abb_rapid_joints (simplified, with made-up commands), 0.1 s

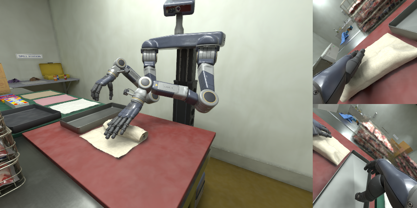R joints -35 31 51 120 -7 -94 -26, 491 -230 990, 18 0 -98, 98 2 18, 76, tips 15 1 124, 21 92 125, 4 92 125, -13 92 121, -28 94 107. L joints 16 49 -70 85 7 -79 57, 577 38 893, 12 5 -99, -99 -3 -12, 29, tips 55 -104 74, 27 -143 97, 4 -153 102, -18 -144 98, -40 -123 85. Torso joints 594. Base. Camera 950 473 1206, -77 -56 -31, -58 81 0
T_ROB_R: MoveAbsJ [-34.7,30.9,50.9,120.0,-7.1,-94.3,-26.4], v10, fine, tool0;
T_ROB_R: g_MoveTo 75.6;
T_ROB_R: Set_thumb [14.8,1.5,124.4];
T_ROB_R: Set_index [21.0,92.3,125.3];
T_ROB_R: Set_middle [3.8,91.9,125.2];
T_ROB_R: Set_ring [-12.9,92.3,121.4];
T_ROB_R: Set_little [-27.5,94.1,107.4];
T_ROB_L: MoveAbsJ [16.1,48.6,-69.6,85.0,7.4,-79.3,56.8], v10, fine, tool0;
T_ROB_L: g_MoveTo 29.4;
T_ROB_L: Set_thumb [55.3,-103.8,74.0];
T_ROB_L: Set_index [26.7,-143.2,97.0];
T_ROB_L: Set_middle [4.2,-153.3,101.9];
T_ROB_L: Set_ring [-17.7,-144.5,97.7];
T_ROB_L: Set_little [-39.5,-122.8,85.2];
Set_torso [594.1];
Set_base [0.0,0.0,0.0];

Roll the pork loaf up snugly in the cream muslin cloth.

T_ROB_R: g_MoveTo 75.4;
T_ROB_R: Set_thumb [14.9,1.6,124.4];
T_ROB_R: Set_index [21.0,91.8,125.0];
T_ROB_R: Set_middle [3.9,92.1,125.2];
T_ROB_R: Set_ring [-12.9,92.5,121.4];
T_ROB_R: Set_little [-27.4,94.3,107.5];
T_ROB_L: MoveAbsJ [16.0,48.8,-69.4,84.9,7.8,-79.5,56.6], v10, fine, tool0;
T_ROB_L: Set_thumb [56.2,-104.4,74.0];
T_ROB_L: Set_index [26.9,-143.0,97.1];
T_ROB_L: Set_middle [4.1,-152.9,102.1];
T_ROB_L: Set_ring [-17.6,-144.6,97.6];
Set_base [0.0,0.2,0.0];
